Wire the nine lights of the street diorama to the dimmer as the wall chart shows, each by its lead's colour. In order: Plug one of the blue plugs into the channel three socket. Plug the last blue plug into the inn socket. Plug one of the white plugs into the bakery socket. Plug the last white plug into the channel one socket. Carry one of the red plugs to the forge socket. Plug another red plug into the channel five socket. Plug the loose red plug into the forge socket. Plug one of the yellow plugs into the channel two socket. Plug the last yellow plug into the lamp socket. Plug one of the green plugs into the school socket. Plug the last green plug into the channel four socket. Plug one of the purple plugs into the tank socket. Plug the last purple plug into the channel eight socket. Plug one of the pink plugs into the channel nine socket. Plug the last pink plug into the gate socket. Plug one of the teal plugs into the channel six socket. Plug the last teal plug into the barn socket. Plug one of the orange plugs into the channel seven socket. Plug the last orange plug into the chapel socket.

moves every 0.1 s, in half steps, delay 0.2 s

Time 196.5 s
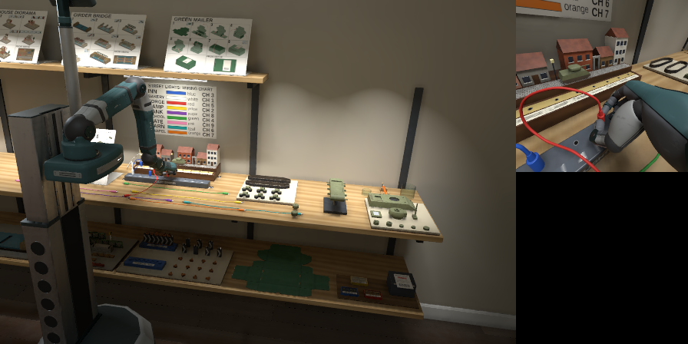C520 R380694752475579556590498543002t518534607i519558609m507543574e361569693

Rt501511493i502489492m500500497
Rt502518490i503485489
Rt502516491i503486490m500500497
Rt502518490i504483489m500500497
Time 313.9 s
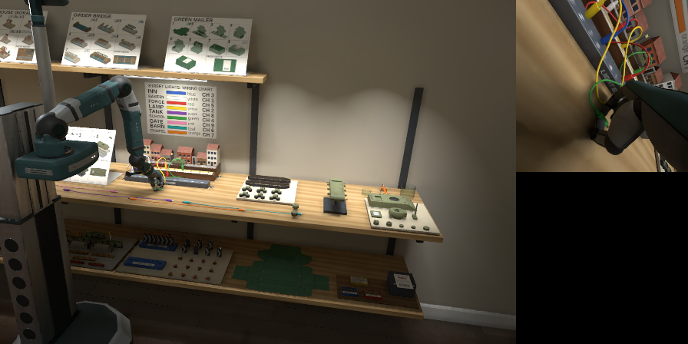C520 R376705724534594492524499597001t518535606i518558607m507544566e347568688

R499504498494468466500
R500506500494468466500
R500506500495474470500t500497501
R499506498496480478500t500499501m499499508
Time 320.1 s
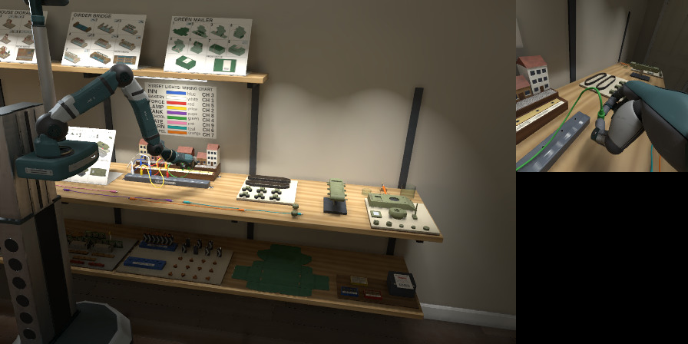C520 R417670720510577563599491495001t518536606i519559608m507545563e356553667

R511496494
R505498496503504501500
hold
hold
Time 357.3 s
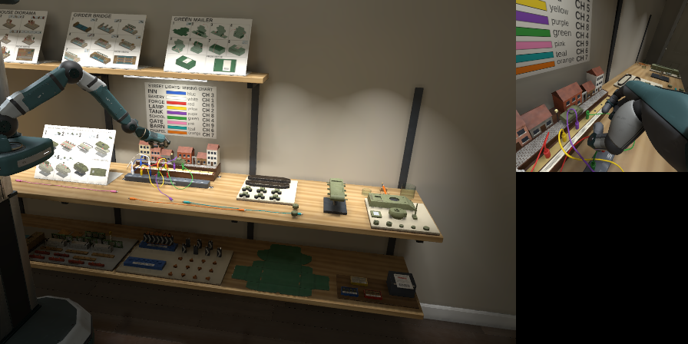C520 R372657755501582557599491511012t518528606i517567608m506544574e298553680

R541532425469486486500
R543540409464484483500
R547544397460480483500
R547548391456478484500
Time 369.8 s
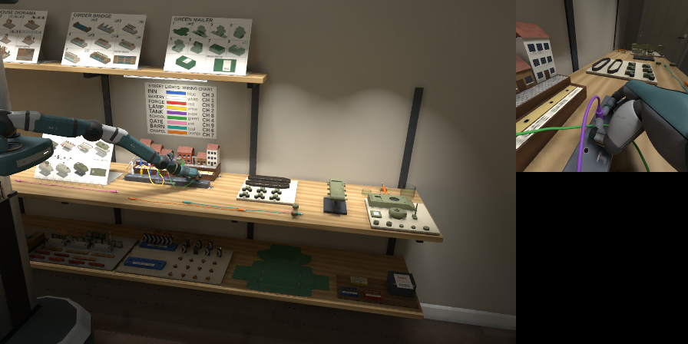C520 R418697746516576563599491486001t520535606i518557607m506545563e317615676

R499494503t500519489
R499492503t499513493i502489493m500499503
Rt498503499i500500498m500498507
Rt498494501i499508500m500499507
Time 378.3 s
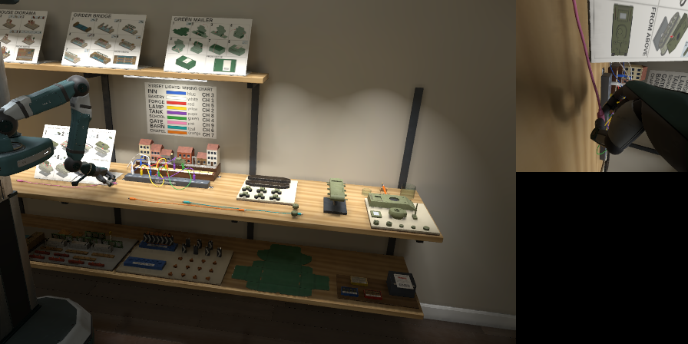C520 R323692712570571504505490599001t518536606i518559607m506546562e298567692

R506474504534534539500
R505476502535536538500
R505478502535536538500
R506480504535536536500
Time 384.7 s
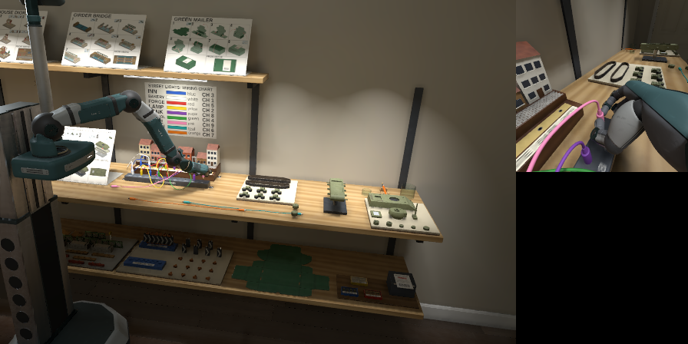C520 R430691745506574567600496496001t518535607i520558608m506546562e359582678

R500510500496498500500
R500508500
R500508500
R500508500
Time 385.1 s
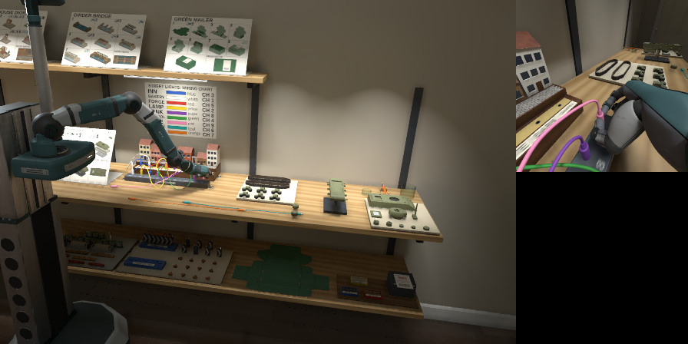C520 R430693745505576565600496498001t518535607i520558608m506546563e360584678

R501506497i501491495
R500506496t501512494i501490494
R500504496t501513492i501488493
Rt501515491i502487492
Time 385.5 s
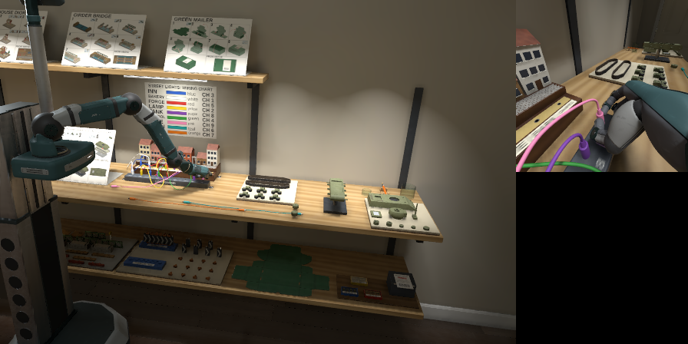C520 R430694745505576565600496497001t519535607i520558607m506546563e360584678

Rt501517490i503485491
Rt501519489i503484490
hold
R499504496t501519488
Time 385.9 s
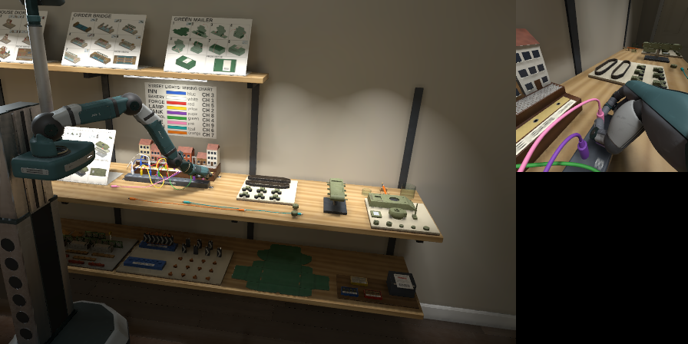C520 R430694744505576565600496497001t519535607i519558607m506546563e360584678

hold
R499506498
R499508498
R499510498
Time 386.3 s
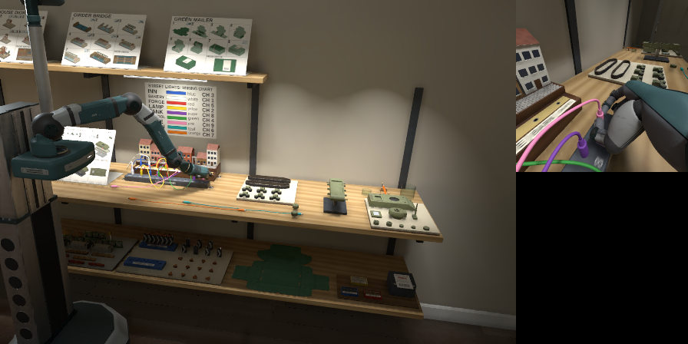C520 R430694744505576565600496497001t519536607i520558608m506546563e360584678

R501512497
R500516496
R500516496
R499518498
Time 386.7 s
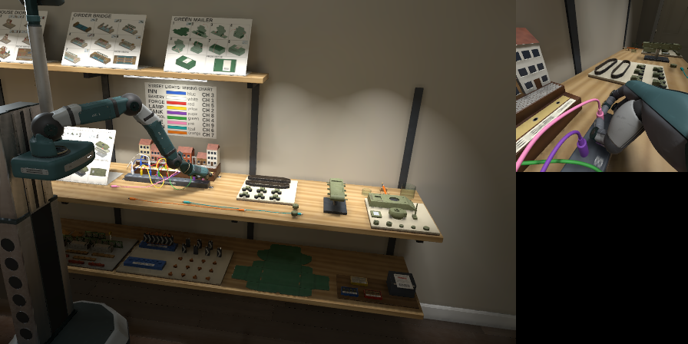C520 R430695744505576565600495497001t519536606i520558607m506546563e360585678

R499518498
R499516498
R500516500
R500518500
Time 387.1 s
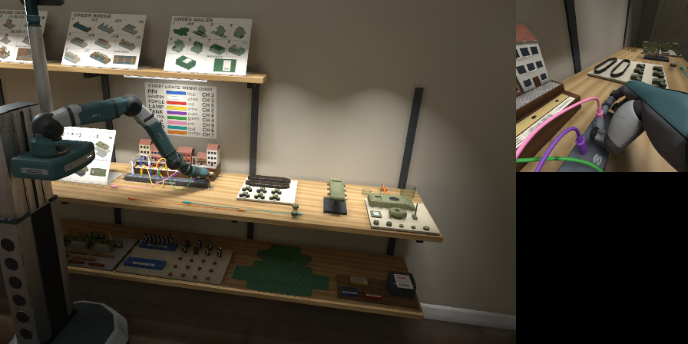C520 R430696744505576565600495497001t519536606i520558607m506546563e360586678

R500520500
hold
hold
hold
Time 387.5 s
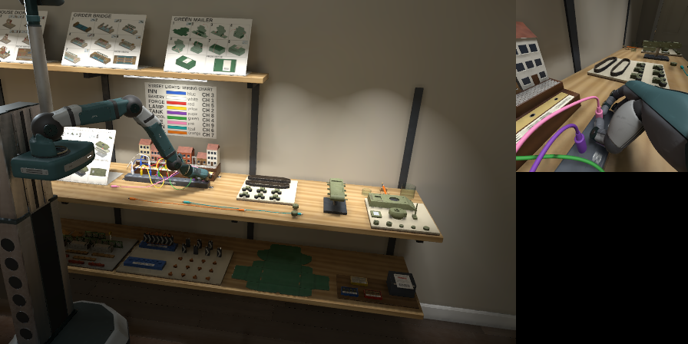C520 R430697744505576565600495497001t519536606i520558607m506546563e360587678

R500504500
R499498503t500514493i501487493
R499496503t500505498i500495498
Rt501499500i501501500
Rt501496500i501503500
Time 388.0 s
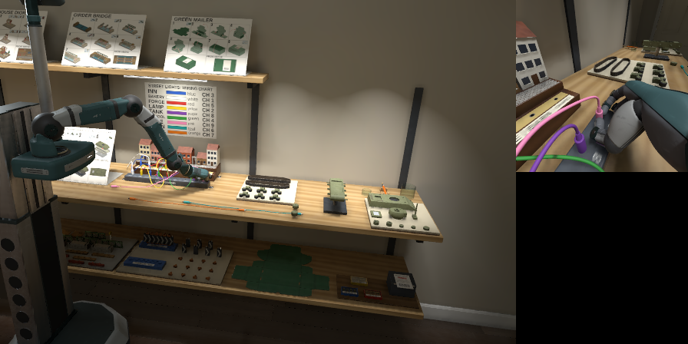C520 R430697744505576564600496497001t518536606i519558608m506546563e360586678

Rt501494500i501505500
Rt499492501i499508500m500499505
Rt499495501i498506500m500498507
Rt499497500i498503500m500498507
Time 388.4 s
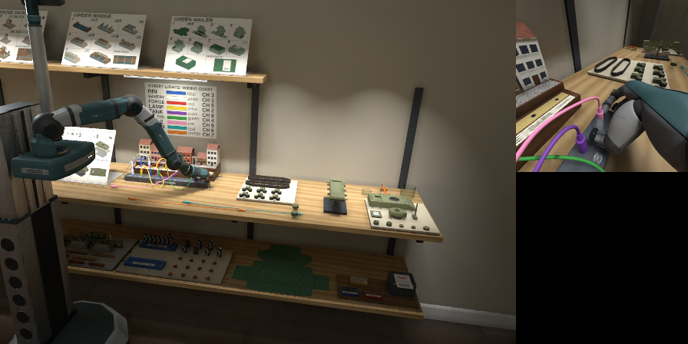C520 R429697744505576564600496497007t519532606i520562608m506546563e360586679

R500500496m500499507
R501492485500502500500
R498476473500504500500t499500500
R499450475i499500500m500500502
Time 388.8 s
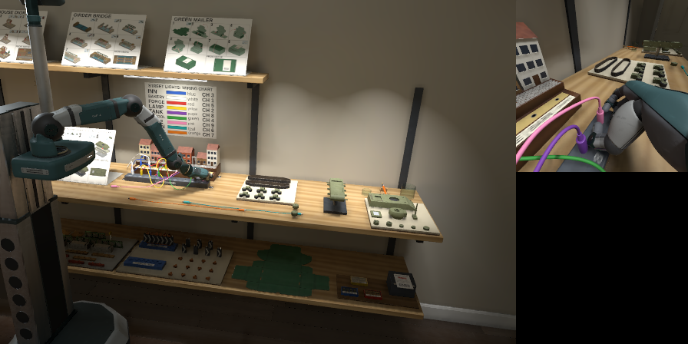C520 R429696743505576564600496497012t518528606i518566608m506543573e360585678

R498424484
R497398491
R492384490
R470388477
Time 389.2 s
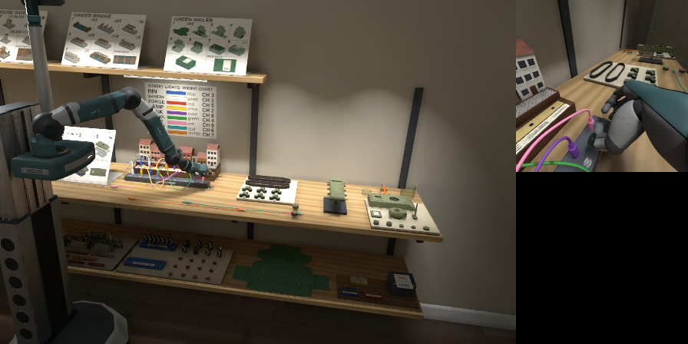C520 R429681739507576564600495495012t517528607i517566608m506543574e358571675

R449404459
R434432448500500500500
R431458447
R438476455499500503500
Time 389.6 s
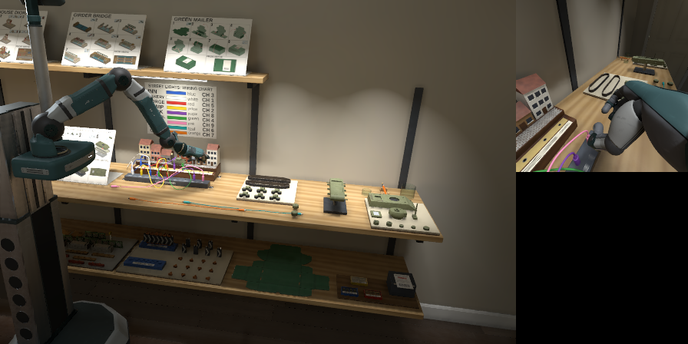C520 R420661730507576564600495495012t517528607i517566608m506543574e350550668

R451484465
R472492481
R490498495500500500500
hold
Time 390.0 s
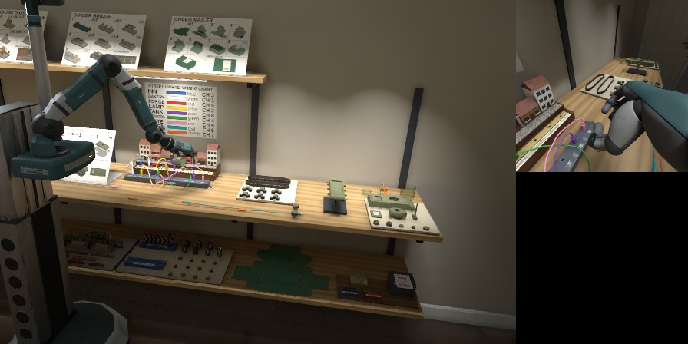C520 R410657723507577564600496494012t517528607i517566608m506543574e344542664

hold
R478502504500502511500
R454506508502504523500
R432510512501506532500
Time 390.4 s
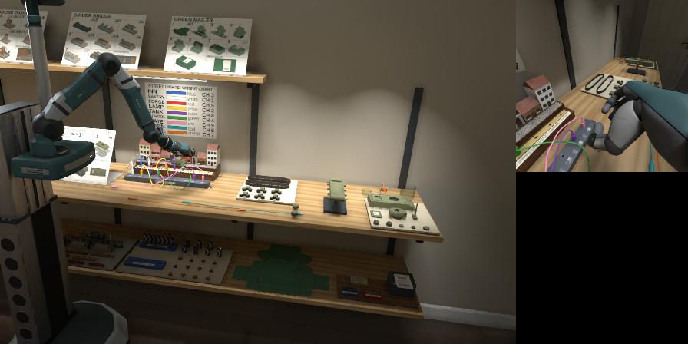C520 R410657723506577564600497494012t517528607i517566608m506543574e344542664

R416514514497510539500
R396516513496512546500
R385516511492516552500
R378520505486520554500
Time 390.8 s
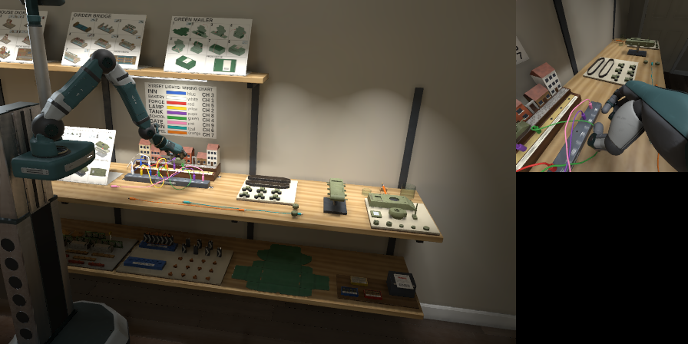C520 R390660725488576564596526487012t517528607i517566608m506543574e337537665

R375522502481522552500
R377524501476524550500
R377526501471528547500
R382530505465530543500
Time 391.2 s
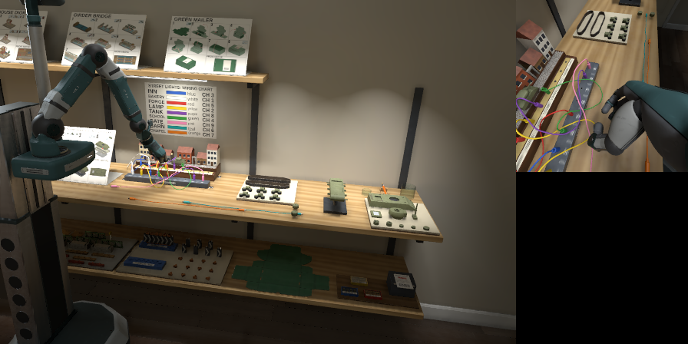C520 R367664725472575559579553470012t517528607i517566608m506543574e328534668

R388532509458530537500
R395536515452528531500
R403540519449528523500
R406544524445528514500
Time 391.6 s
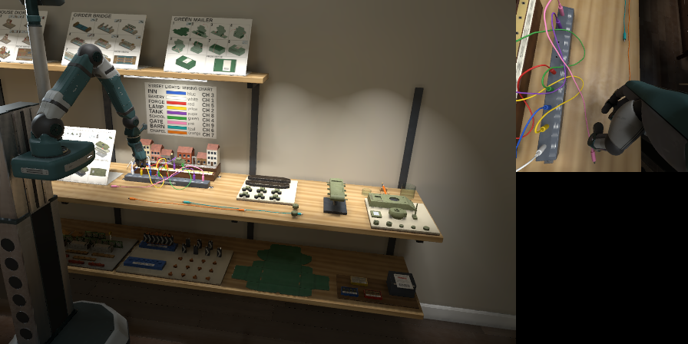C520 R340672726460581543549559435012t517528607i517566608m506543574e321538678

R412544526443526506500
R414548527442524498500
R419552524443520491500
R433558516453514489500
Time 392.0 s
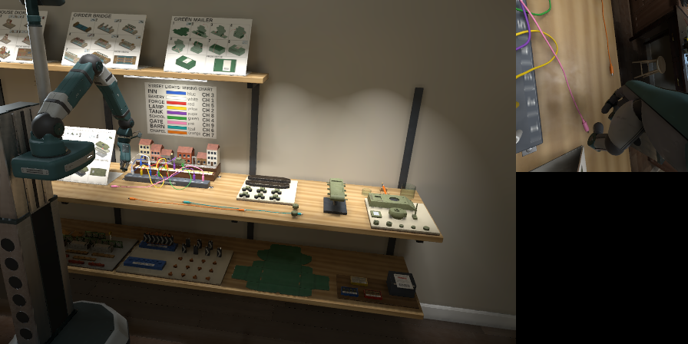C520 R320681731462591515530528409012t517528607i517566608m506543574e313554696

R450560510466510489500
R474558503480506492500
R494550500
R502530499
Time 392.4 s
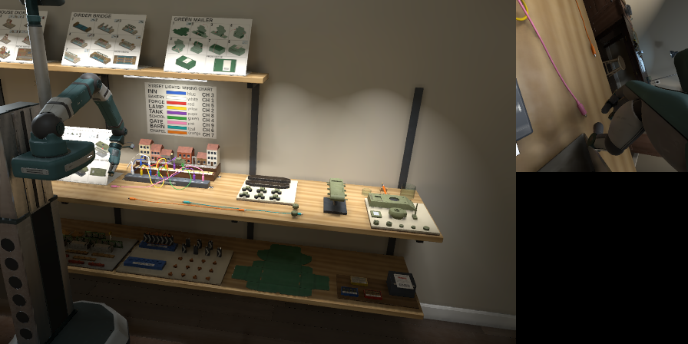C520 R309692733470595494524501403012t517528607i517566608m506543574e305574707

hold
hold
hold
R511504490499496509500
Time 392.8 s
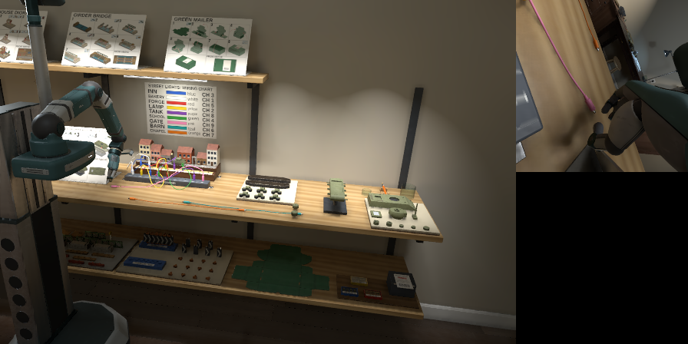C520 R309698732470595492524500403012t517528607i517566608m506543574e306577708

R523510481495490517500
R529522474495490521500
R526534478494490519500t500503500i500498500
R514536486496494512500t500503499i500497499m500500499
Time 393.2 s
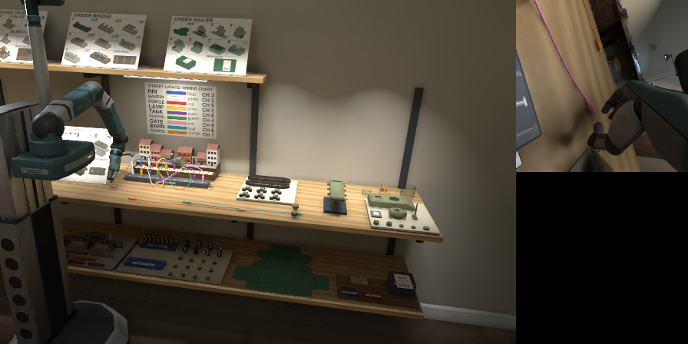C520 R312699730463592489528500404012t517528607i517566608m506543574e310580708

R504528494t500503500i500496500m500501500
R499514498t500501499i500498499m500500499
Rt500501500i500498500m500500501
Ri500498500m500500499
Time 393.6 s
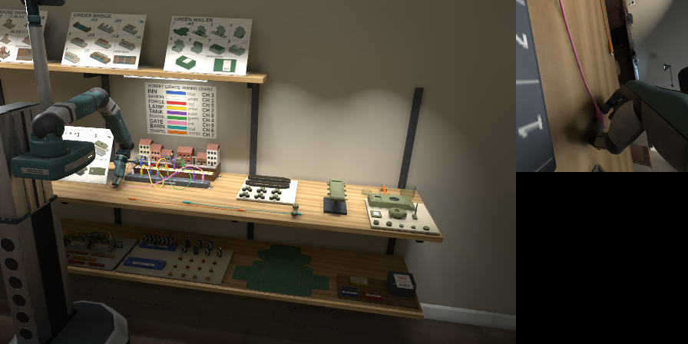C520 R314705727457589486531500405007t517531606i518563607m506543574e313586709

R500502500t500501499i500497499m500500497
Rt500502499i500497499
Ri500497499m500500497
Rt500502500i500497500m500500497
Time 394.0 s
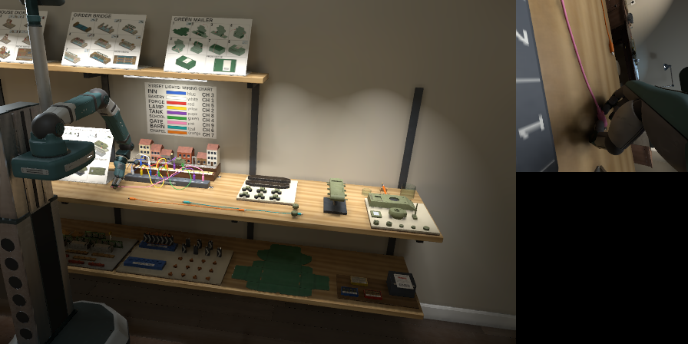C520 R314705727457589486531500405004t517533605i518561606m506543571e312586709

Rm500500497
Ri500498500m500500497
Rt500502500i500498500m500500497
R500498500t501503499i501497499m500500497
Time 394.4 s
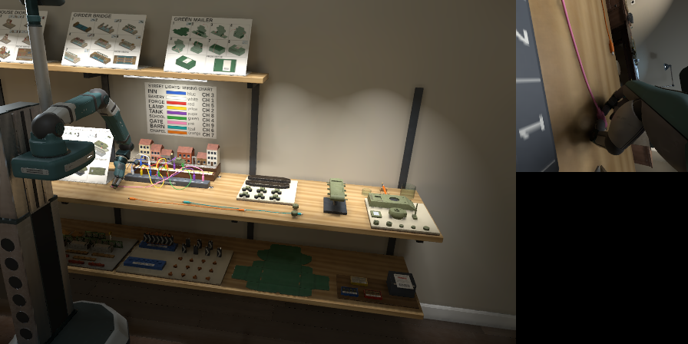C520 R314705727457589486531500405002t517534605i518559606m506543568e312586709

R500486500t501504498i501496499
R500470500503498501500t501503498i501497499m500501498
R504460494512490508500t500502499i500498500
R508460486521480518500t500502500m500501500
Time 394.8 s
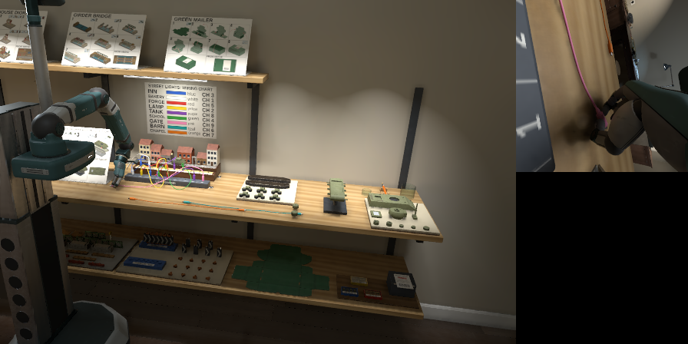C520 R314702727457589486532501405001t518534605i519558606m506544565e312583708

R509462479531470525500m500500501
R511464477536462527500
R511466477539458526500t500503499i500497499
R511470477540454521500t501504498m500501499
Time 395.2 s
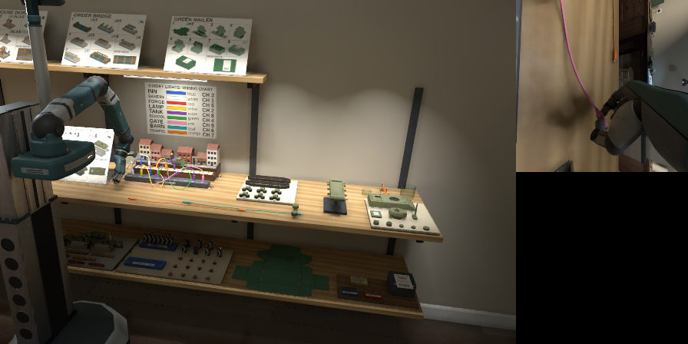C520 R316694724445583494548526416002t517534606i519558607m506544565e315567702

R511470477539452518500i501496498m500501498
R509472478539450513500t501505498
R508474480538448510500
R507476485536444506500t501506497i501495498m500500499
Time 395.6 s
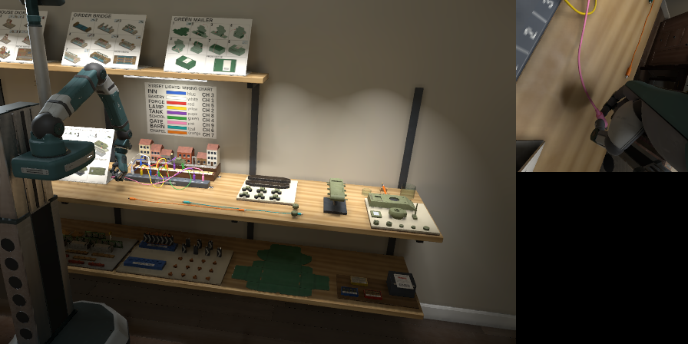C520 R318688719435576496567555449002t518534606i519558607m506545564e317552694

R509480490535444502500
R509486497532444499500
R509490501530442495500
R510494505529442491500
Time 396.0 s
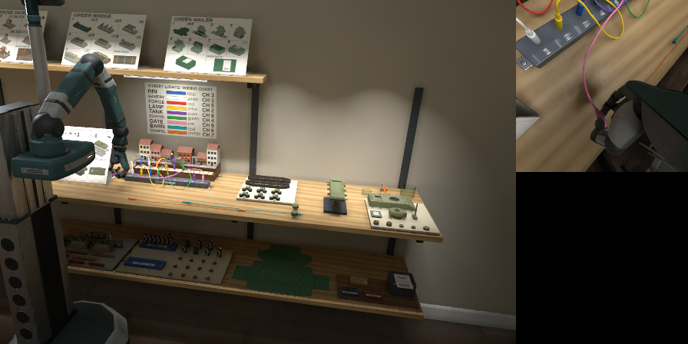C520 R320684716436576489577564495001t518535606i519557607m506545563e318544687

R514498508528442490500
R516502513527442486500
R515508518525442482500
R514510520525444480500
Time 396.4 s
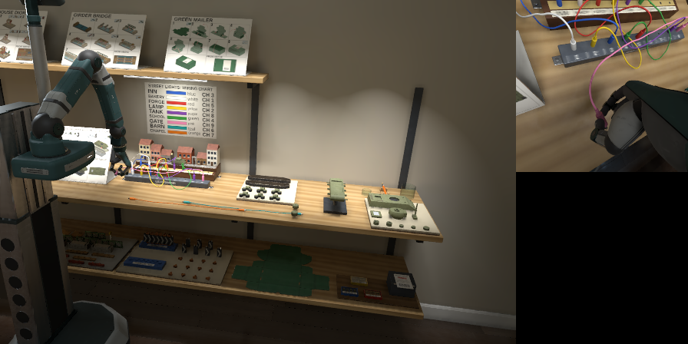C520 R323683718449584480573554541001t518535606i519557607m506545563e318542684

R515514524523444476500
R516518526521444475500
R516520526519444472500
R517522528521444469500
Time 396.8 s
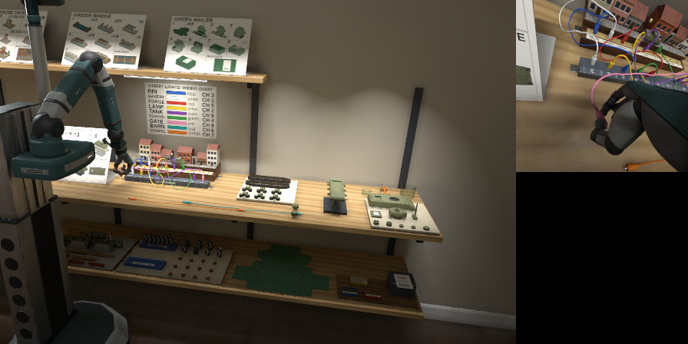C520 R327687723473594478556534576001t518535606i519557607m506545563e318544686

R517524528520446467500
R519526527517450464500
R520530525516452462500
R522534524516456462500
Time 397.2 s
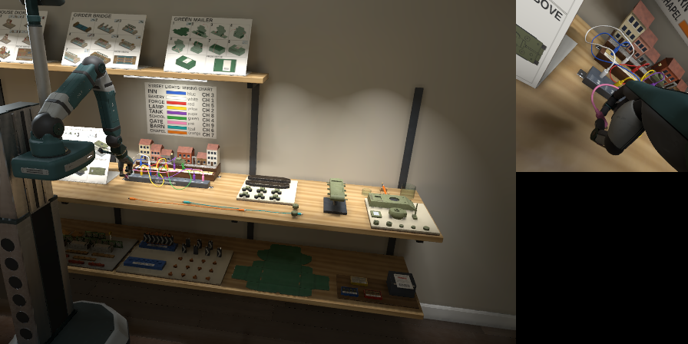C520 R333692729504599487526512596001t518535606i519557607m506545563e320550691

R524542519512466468500
R524550513508478476500
R519546506504490488500t500505498i500496498
R515536501502498495500i500495498
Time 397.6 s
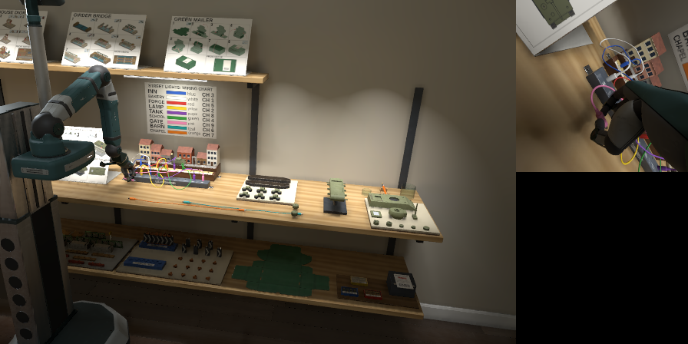C520 R339702734530595499501500600001t518535606i519557607m506545563e323561697

R508518499i500496498
R502506499t501503499i501497499
R500500500502492493500t500501500i500499500
R497500499503484484500t500499500i500501500
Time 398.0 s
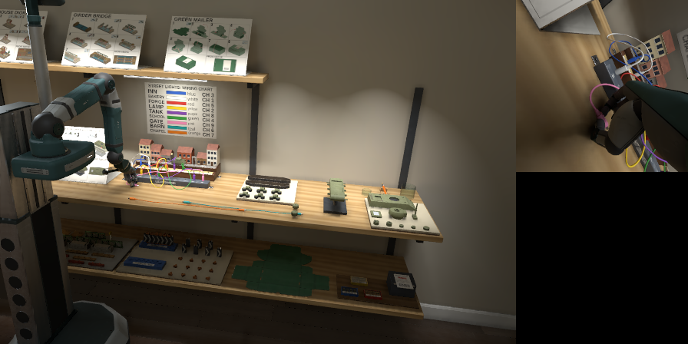C520 R341705734531595500501500600001t517535606i518557607m506545563e325566699

R497502499502474476500t500498500i500502500
R498502501502470470500
R500502500503468467500
R499502498505470466500
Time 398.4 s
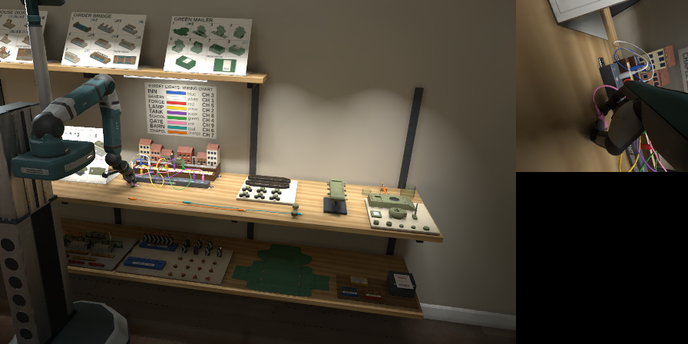C520 R341705735548587510481500598004t518533606i519559607m506545563e324569700

R499502498503474469500
R500504500502480476500t500505500i500496501m500498512
R500504500501490487500
Rt500501500i499500501
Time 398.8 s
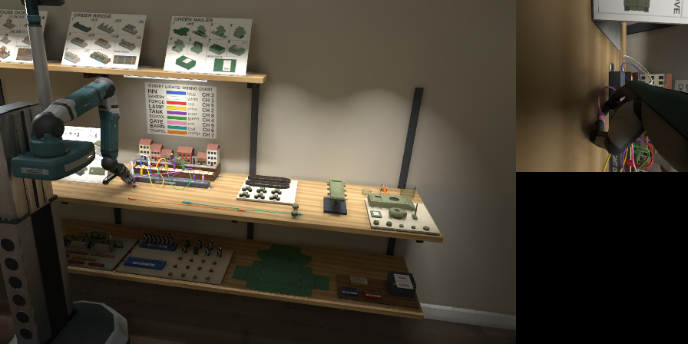C520 R341705735562576521465503594002t517534606i519558607m507543568e323573702

R501504497t501503498i500498499m500501502
Rt501506497i501496498m500500497
Ri501495498
R501504497500498496500m500500497
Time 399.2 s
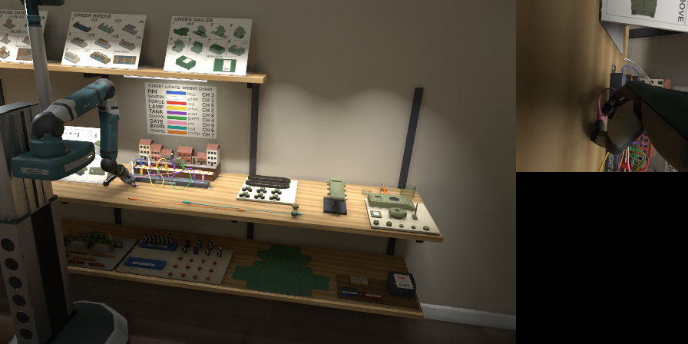C520 R341705735562575522465503593001t517534606i518558607m507543572e323574702

R501504497507486478500t501506497m500500497
R499504498514478463500m500500497
R499504498513484472500m500500497
hold
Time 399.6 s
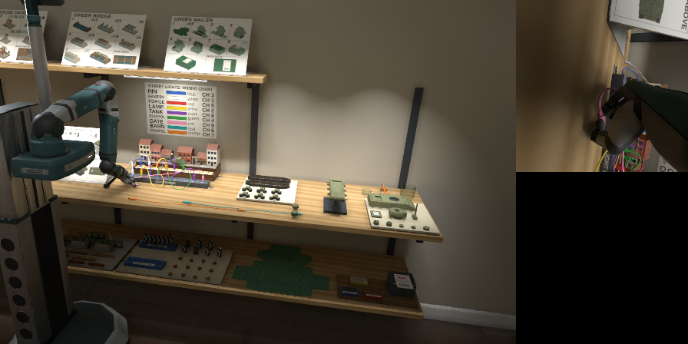C520 R342704735570564531457503590001t517535606i519558607m507543569e323579704

Rm500500497
hold
hold
Rm500501498
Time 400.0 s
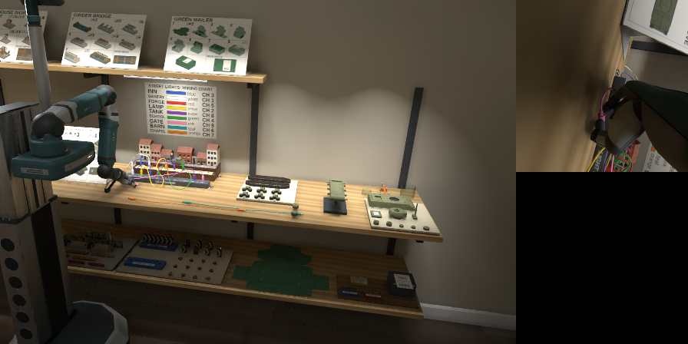C520 R342704736572560534455503589001t517535606i519558607m507543566e323581705

hold
hold
Rm500501498
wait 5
Rt501507497i501494498
R500500500t501510495i501492496m500500501
R500488500i502491496
R502472499
